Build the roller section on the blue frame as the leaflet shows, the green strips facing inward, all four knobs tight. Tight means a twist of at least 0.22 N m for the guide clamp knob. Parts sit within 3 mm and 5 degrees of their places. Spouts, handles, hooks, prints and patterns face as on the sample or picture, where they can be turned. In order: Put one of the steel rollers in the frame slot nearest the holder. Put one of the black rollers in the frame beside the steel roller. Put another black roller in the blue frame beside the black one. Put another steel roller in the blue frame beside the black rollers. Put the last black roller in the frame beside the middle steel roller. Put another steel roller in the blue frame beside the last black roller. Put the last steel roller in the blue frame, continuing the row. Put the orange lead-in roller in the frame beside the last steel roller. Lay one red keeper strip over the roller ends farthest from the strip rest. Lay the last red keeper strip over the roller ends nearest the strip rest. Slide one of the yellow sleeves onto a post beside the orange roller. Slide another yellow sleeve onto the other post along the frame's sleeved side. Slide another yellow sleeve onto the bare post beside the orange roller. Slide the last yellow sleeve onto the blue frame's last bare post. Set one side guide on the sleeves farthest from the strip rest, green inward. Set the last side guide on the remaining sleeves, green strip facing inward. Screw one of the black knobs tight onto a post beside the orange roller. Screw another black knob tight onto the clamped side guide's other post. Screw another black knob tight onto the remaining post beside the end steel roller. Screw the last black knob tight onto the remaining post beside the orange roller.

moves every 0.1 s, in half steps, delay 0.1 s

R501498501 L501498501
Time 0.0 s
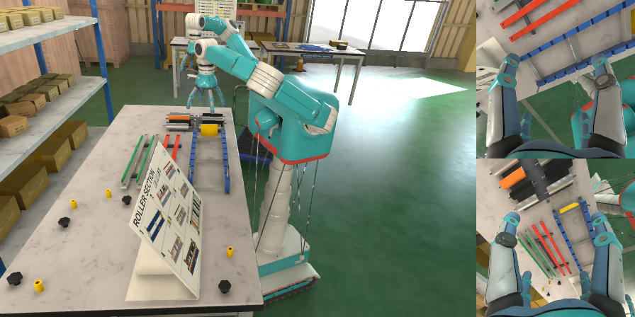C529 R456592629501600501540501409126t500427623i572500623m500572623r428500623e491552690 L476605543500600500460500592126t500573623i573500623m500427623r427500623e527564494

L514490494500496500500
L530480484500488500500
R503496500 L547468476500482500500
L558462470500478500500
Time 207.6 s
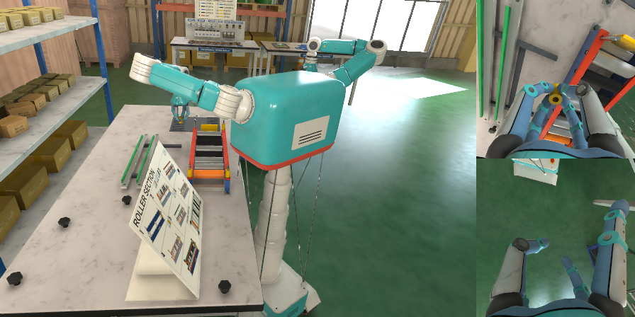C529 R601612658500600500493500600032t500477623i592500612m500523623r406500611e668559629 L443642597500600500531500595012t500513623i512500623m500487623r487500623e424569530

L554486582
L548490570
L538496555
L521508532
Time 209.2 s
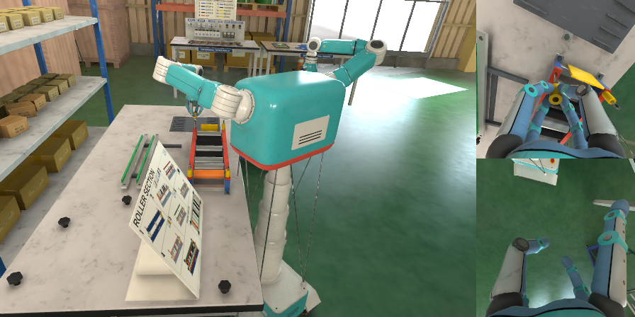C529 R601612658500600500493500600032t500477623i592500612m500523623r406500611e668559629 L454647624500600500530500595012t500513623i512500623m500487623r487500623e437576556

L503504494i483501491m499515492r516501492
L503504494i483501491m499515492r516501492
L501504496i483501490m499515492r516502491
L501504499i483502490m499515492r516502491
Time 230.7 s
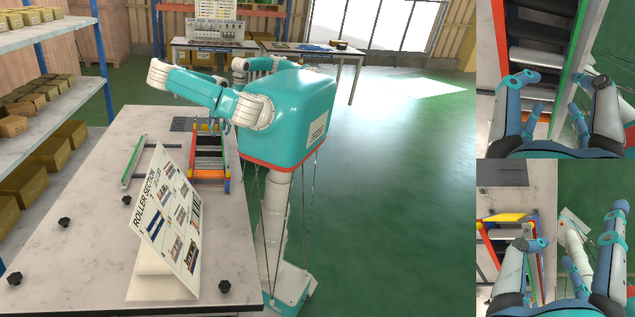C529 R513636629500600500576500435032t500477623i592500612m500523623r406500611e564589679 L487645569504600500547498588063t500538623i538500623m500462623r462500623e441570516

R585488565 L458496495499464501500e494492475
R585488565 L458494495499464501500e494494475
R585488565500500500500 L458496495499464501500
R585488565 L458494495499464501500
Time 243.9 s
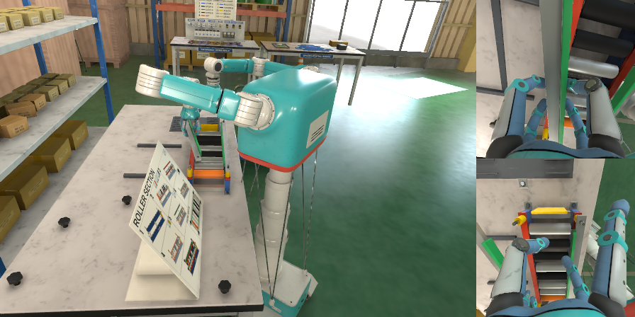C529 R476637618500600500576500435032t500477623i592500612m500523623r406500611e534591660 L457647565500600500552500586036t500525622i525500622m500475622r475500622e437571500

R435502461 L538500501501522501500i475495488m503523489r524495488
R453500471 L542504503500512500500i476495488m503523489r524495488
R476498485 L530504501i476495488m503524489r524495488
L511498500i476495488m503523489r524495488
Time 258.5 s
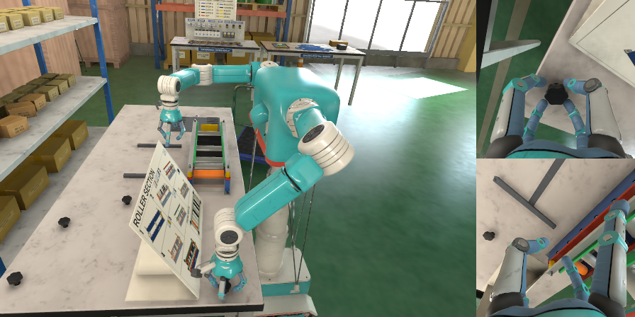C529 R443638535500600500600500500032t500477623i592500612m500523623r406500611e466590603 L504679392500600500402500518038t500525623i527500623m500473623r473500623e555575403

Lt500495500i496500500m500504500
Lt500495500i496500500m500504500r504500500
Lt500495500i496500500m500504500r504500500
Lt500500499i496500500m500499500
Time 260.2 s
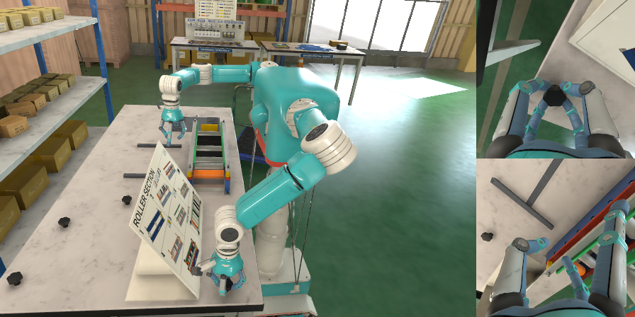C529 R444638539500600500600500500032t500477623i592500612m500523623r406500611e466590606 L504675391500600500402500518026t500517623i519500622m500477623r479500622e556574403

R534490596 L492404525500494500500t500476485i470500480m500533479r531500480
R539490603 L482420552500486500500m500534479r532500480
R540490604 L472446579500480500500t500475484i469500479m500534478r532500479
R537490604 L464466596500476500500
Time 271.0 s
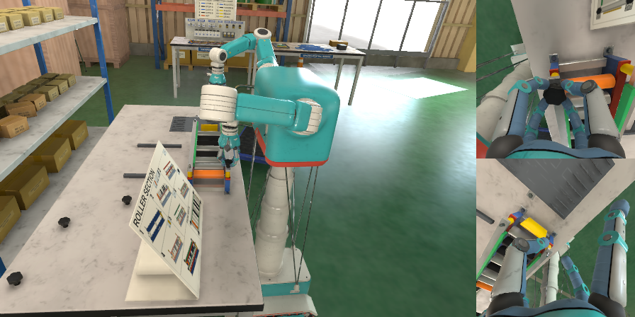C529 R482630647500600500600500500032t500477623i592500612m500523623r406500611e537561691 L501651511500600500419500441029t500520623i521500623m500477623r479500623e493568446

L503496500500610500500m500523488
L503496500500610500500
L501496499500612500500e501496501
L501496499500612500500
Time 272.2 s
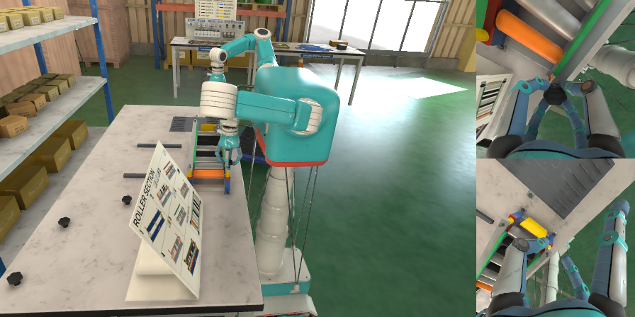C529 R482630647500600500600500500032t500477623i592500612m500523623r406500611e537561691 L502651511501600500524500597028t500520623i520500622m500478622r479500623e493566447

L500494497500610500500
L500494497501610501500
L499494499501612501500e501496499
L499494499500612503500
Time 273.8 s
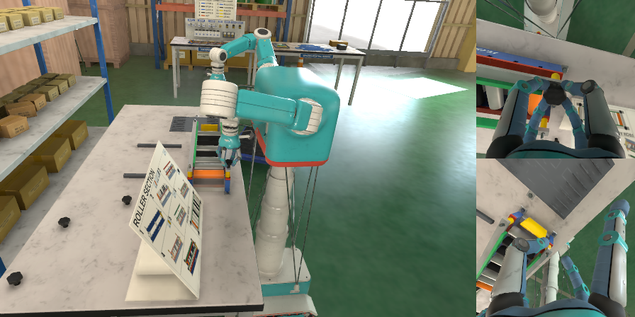C529 R482630647500600500600500500032t500477623i592500612m500523623r406500611e537561691 L502651511501600500589500454029t500521623i522500623m500478623r479500623e493566447

L500498500500450500500t500503500i503500500m500497500r497500500e500496500
L500498500500412500500t500503500m500497500r497500500
L500498500500394500500i502500500m500498500
L501498499500390500500m500500499r498500500e500502497
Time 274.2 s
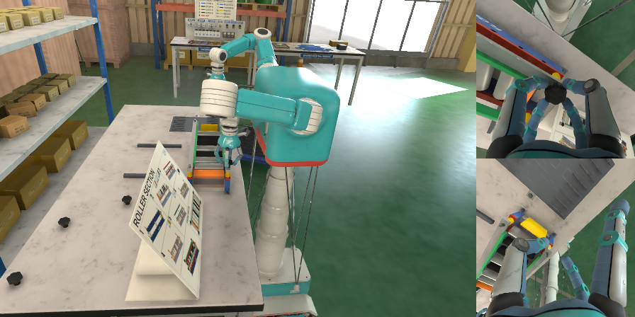C529 R482630647500600500600500500032t500477623i592500612m500523623r406500611e537561691 L501651511501600500600499496036t500524623i525500623m500475623r476500623e493565447

L501498499500390500500t500501500m500499500r498500500
L501498501500390500500t500501500i501500500
L501498501500388500500t500501500m500499501e500500500
L501496499500388500500t500501500
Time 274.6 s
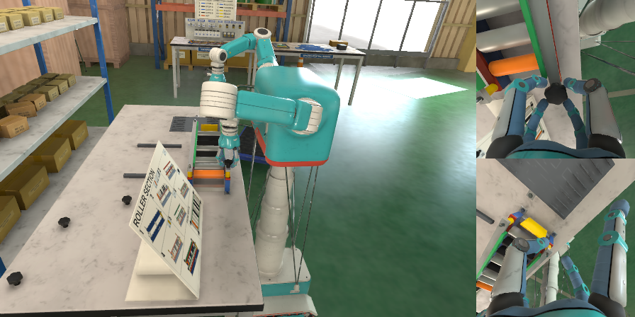C529 R482630647500600500600500500032t500477623i592500612m500523623r406500611e537561691 L501651511501600500571499570038t500526623i526500623m500474622r474500623e493566446

L503496500500390500500
L503498500500390500500
L500498500500390500500e499502501
L500498500500388500500
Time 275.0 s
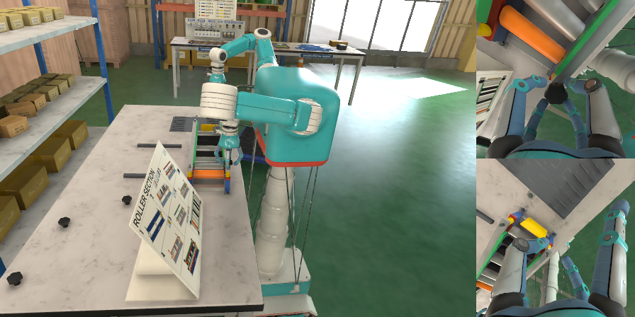C529 R482630647500600500600500500032t500477623i592500612m500523623r406500611e537561691 L501651511500600500498500600039t500526623i526500623m500474623r473500623e493567446

L501498501500388500500
L503498500500390500500e500502500
L501498499500390500500
L500498500500390500500
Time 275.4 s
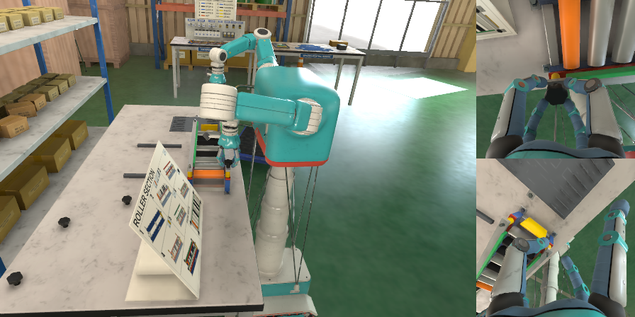C529 R482630647500600500600500500032t500477623i592500612m500523623r406500611e537561691 L501651511500600500426500567039t500526623i526500623m500474623r473500623e493567446

L501498501500388500500e499500501
L501496501500388500500
L501496501500388500500
L501498499500390500500t500495500i496500500m500504500r505500500e500504497
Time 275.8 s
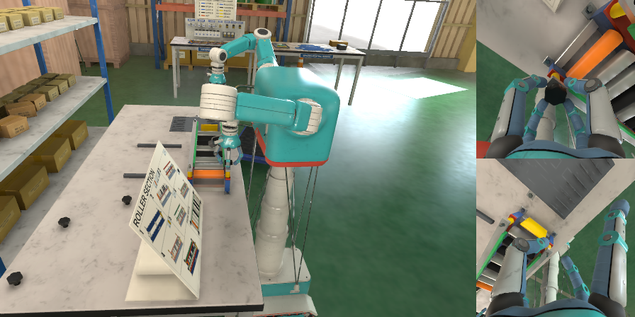C529 R482630647500600500600500500032t500477623i592500612m500523623r406500611e537561691 L501651511500600500400500491039t500526623i526500623m500474623r473500623e493568446

L501498499500390500500t500494500i495500500m500505500r506500500
L500498500501398499500i495500500m500505500
L501498501501438499500t500496500i495500500m500505500r505500500
L501498499500488500500t500494497i491500496m500509496r509500496e500496503
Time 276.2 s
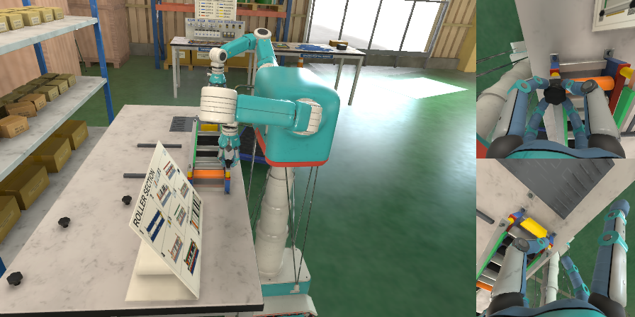C529 R482630647500600500600500500032t500477623i592500612m500523623r406500611e537561691 L501651511500600501428501430032t500522624i523500623m500477623r477500624e493569445

L501498499499546501500t500488494i483500491m500517491r517500491
L501498501500588500500t500486492i480500489m500521489r521500488
L500496500500608500500t500489495i484500493m500517492r516500492e501496501
L501496499500610500500m500516493
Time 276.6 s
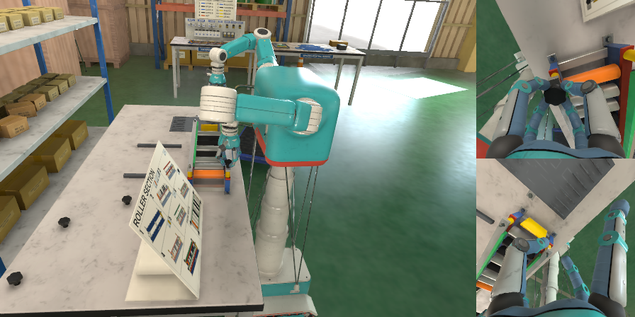C529 R482630647500600500600500500032t500477623i592500612m500523623r406500611e537561691 L501651511501600500409501458027t500520622i521500622m500479622r480500623e493569445

L503496500499612501500
L501496499500612500500t500488494i482500491m500518491r519500491e500494503
L501496499500610500500t500489495i485500493m500516493r516500493
L501496499501610501500i484500492m500517492r517500492
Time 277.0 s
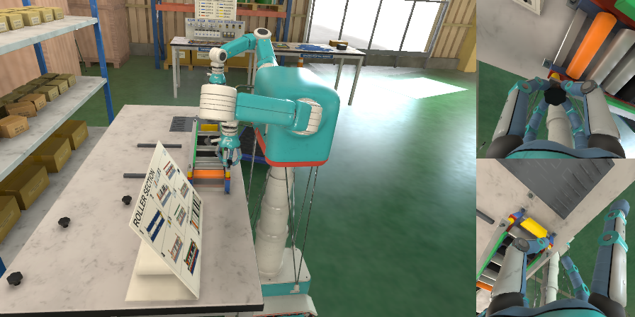C529 R482630647500600500600500500032t500477623i592500612m500523623r406500611e537561691 L501651511501600500407501537028t500520623i520500622m500479622r479500623e493568446

L501496499501612501500t500487494i482500491m500519491r520500490e503496500
L501496499500612500500t500485492i479500489m500522489r522500488
L501496499499612501500t500484492i478500488m500523488r523500487
L500496497500610500500e501494501
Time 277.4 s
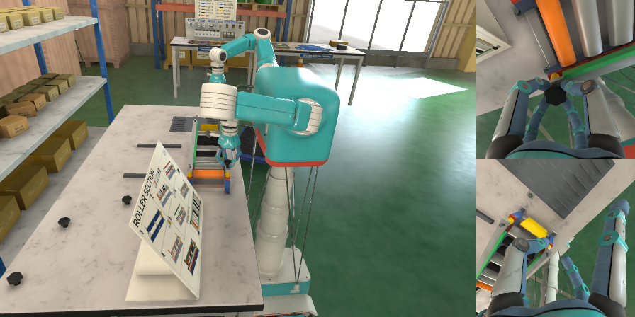C529 R482630647500600500600500500032t500477623i592500612m500523623r406500611e537561691 L501651511501600500464500593027t500520623i520500622m500479622r479500623e493567446

L500496497500610500500m500522488r523500488
L500496497500612500500
L500494497501612501500e503498497
L500494497501610501500
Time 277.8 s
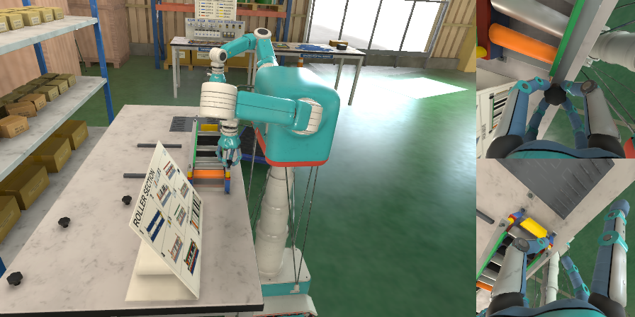C529 R482630647500600500600500500032t500477623i592500612m500523623r406500611e537561691 L502651511501600500543499590027t500520623i520500622m500479622r480500623e493567446

L499496499499610501500e500492503
L499494499499612501500
L499494499500612500500
L499496499501610501500e503492500
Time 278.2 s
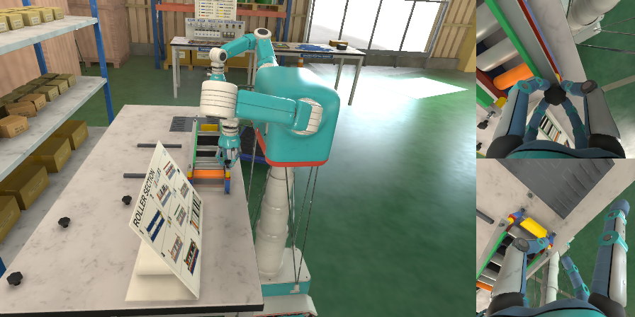C529 R482630647500600500600500500032t500477623i592500612m500523623r406500611e537561691 L502651511501600500595499530027t500520623i521500622m500479622r480500623e493566447

L499494499501610501500
L499494499499604501500
L499494499500566500500
L499494499500526500500
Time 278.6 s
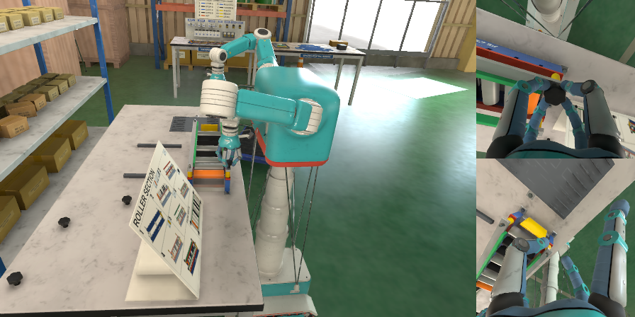C529 R482630647500600500600500500032t500477623i592500612m500523623r406500611e537561691 L502651511501600500590499457027t500520623i521500622m500479622r480500623e493565447

hold
hold
L500494500500496500500t500488494i483500492m500517492r517500492
L500496500501494501500t500496499i494500498m500506498r506500498
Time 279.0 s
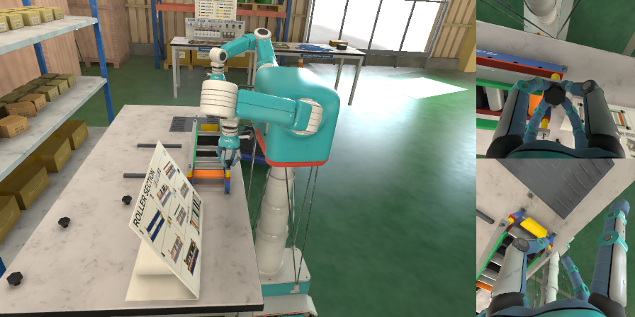C529 R482630647500600500600500500032t500477623i592500612m500523623r406500611e537561691 L502651511501600500588499452027t500520623i521500622m500479622r480500623e493566447

L500496500501494501500t500501500i501500500m500499500r499500500
L500496500500488500500t500502500i502500500m500498500r498500500
L500498500500452500500t500503500i503500500m500497500r497500500
L500498500500412500500t500503500i503500500m500497500r497500500e500496503
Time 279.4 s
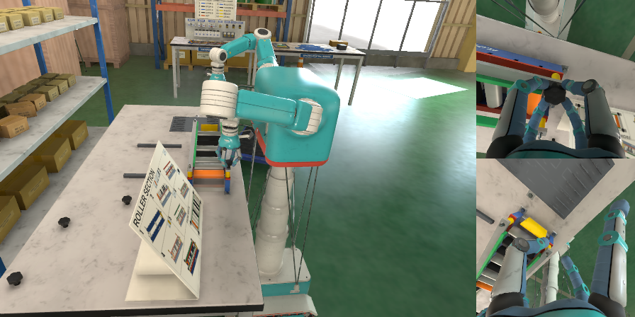C529 R482630647500600500600500500032t500477623i592500612m500523623r406500611e537561691 L501651511501600501592500461032t500522623i523500623m500477623r478500623e493566447

L500498500500392500500m500498500
L501498501499390499500
L503498500499390499500t500501500r499500500
L501498499500390500500t500501500m500499500r498500500e500502500
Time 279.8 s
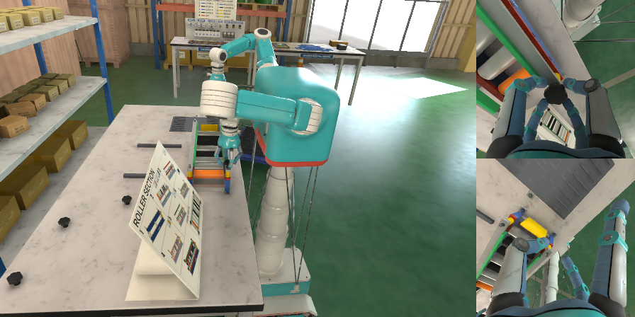C529 R482630647500600500600500500032t500477623i592500612m500523623r406500611e537561691 L501651511501600500593499536036t500525623i526500623m500475623r475500623e493566447

L500498500500388500500t500501500i501500500
L501496501500388500500t500501500
L503498500500390500500t500501500e500502500
L501498499500390500500
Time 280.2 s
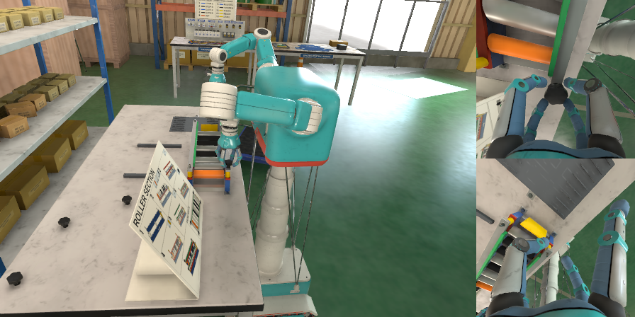C529 R482630647500600500600500500032t500477623i592500612m500523623r406500611e537561691 L501651511501600500537499593038t500526623i526500623m500474623r474500623e493567446

L500498500500390500500
L500498500500388500500e499504499
L500498500500388500500
L501496501500390500500
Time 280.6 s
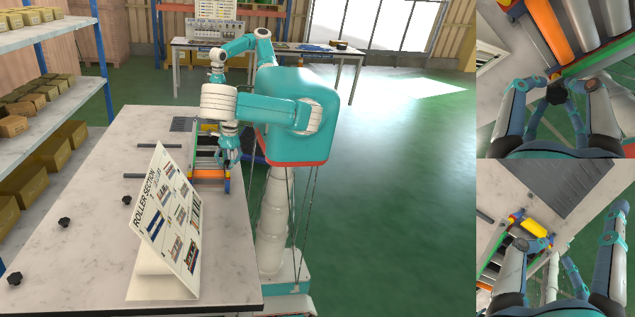C529 R482630647500600500600500500032t500477623i592500612m500523623r406500611e537561691 L501651511501600500468500595039t500526623i527500623m500474623r473500623e493567446

L503498500500390500500e500502500
L501498499500388500500
L500498500500388500500
L501496501499390499500e499500499
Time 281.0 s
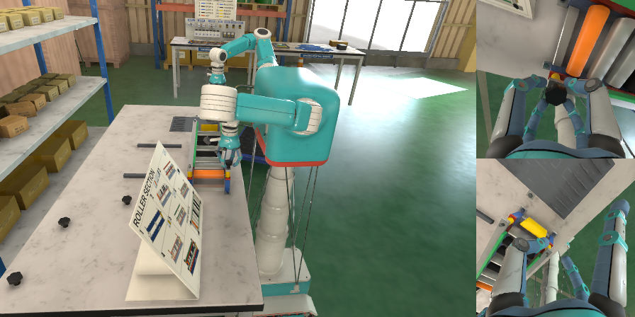C529 R482630647500600500600500500032t500477623i592500612m500523623r406500611e537561691 L501651511500600500405500531039t500526623i527500623m500474623r473500623e493568446

L501498501499390499500
L501498501500390500500t500496500i496500500m500503500r504500500
L501498499500390500500t500495500i495500500m500504500r505500500e500502497
L501498499500398500500t500495500i495500500r505500500
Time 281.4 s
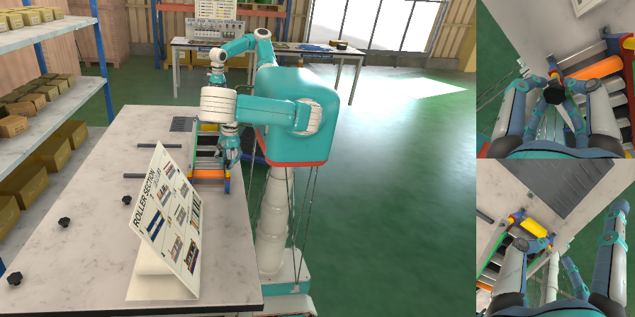C529 R482630647500600500600500500032t500477623i592500612m500523623r406500611e537561691 L501651511500600500412501453036t500525623i525500623m500475623r475500623e493569445

L500498500500438500500t500495500i495500500m500504500r505500500
L501498501500488500500t500498499i497500499m500502499r503500499
L500498500500546500500t500492496i488500495m500511495r512500495
L500498500500588500500t500488494i482500491m500518492r518500491e500494503
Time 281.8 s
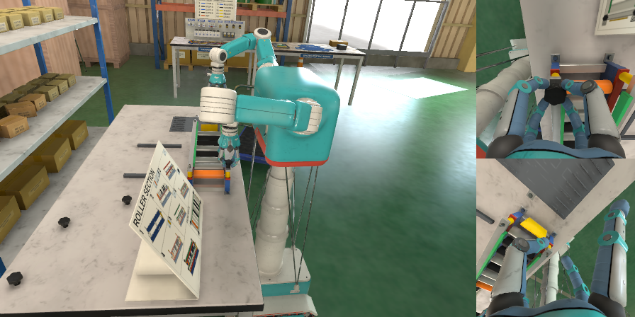C529 R482630647500600500600500500032t500477623i592500612m500523623r406500611e537561691 L501651511501600500431501428031t500521623i522500623m500477623r478500623e493569445

L501496501500608500500i483500492m500517493r517500492
L503496500501610501500t500490495m500516493
L501496499501610501500e503494500
L501496499500612500500
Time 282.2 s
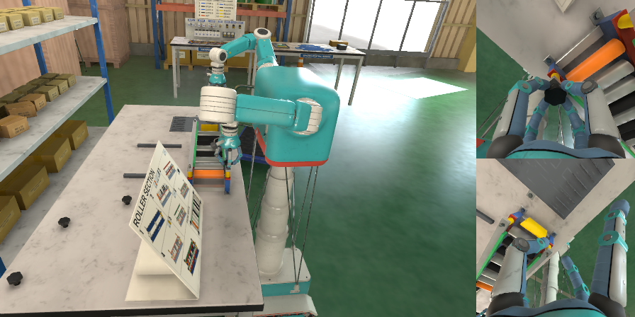C529 R482630647500600500600500500032t500477623i592500612m500523623r406500611e537561691 L501651511501600501400501497028t500520622i521500623m500478622r479500623e493569445

L501496499499612501500t500489495i484500492m500517493r517500492
L501496499500610500500t500487494i481500490m500519491r520500490
L501496499500612500500t500486493i479500489m500521489r522500488e500492503
L501496499500612500500t500485492i478500488m500522488r523500487
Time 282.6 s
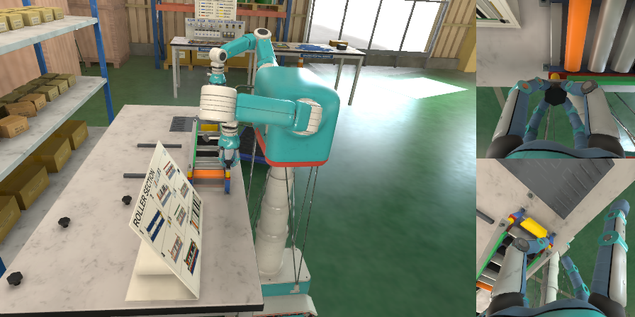C529 R482630647500600500600500500032t500477623i592500612m500523623r406500611e537561691 L501651511501600500429500571028t500520622i520500622m500479622r479500623e493568446

L501496499501612501500
L501496499501610501500m500521489r522500488e501496499
L500494497500610500500
L500494497499610501500
